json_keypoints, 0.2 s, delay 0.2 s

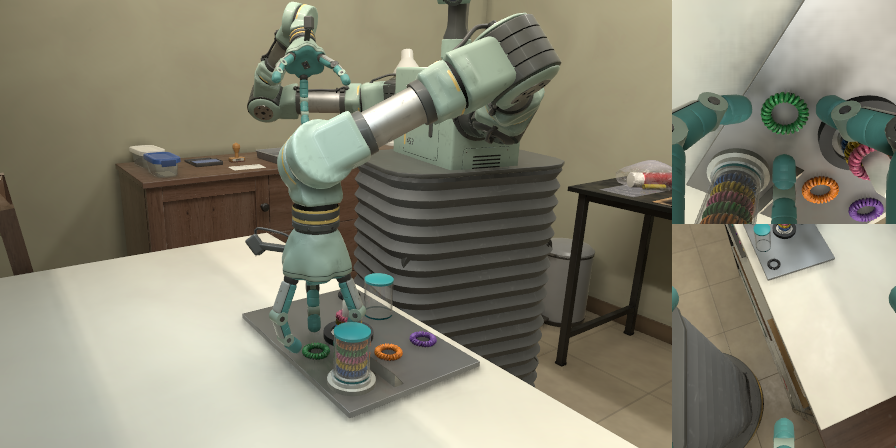R 359 -22 326, 15 75 -65, 81 -47 -35, 142, tips 0 -82 147, 71 41 147, -71 41 147. L 508 475 40, 0 0 -100, -22 -97 0, 50, tips 0 33 146, 29 -17 146, -28 -16 147. Camera 715 1102 388, -33 -90 -28, -94 35 1
{"right": {"points": [341.4, -112.2, 403.4, 293.3, 15.3, 354.5, 424.9, -60.1, 297.2], "thumb": [0.0, -81.8, 146.7], "index": [70.7, 40.8, 146.7], "middle": [-70.7, 40.8, 146.7]}, "left": {"points": [508.5, 475.2, 159.8, 500.2, 441.2, 39.8, 515.9, 509.4, 39.8], "thumb": [0.0, 33.1, 146.2], "index": [28.7, -16.5, 146.3], "middle": [-28.4, -16.2, 146.7]}}

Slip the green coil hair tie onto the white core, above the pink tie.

{"right": {"points": [341.4, -112.8, 403.4, 293.3, 14.7, 354.5, 424.9, -60.6, 297.2]}, "left": {"points": [507.7, 474.3, 158.2, 499.8, 440.4, 38.2, 515.5, 508.4, 38.2], "thumb": [0.0, 32.5, 146.2], "index": [28.2, -16.0, 146.2], "middle": [-28.0, -16.6, 146.6]}}
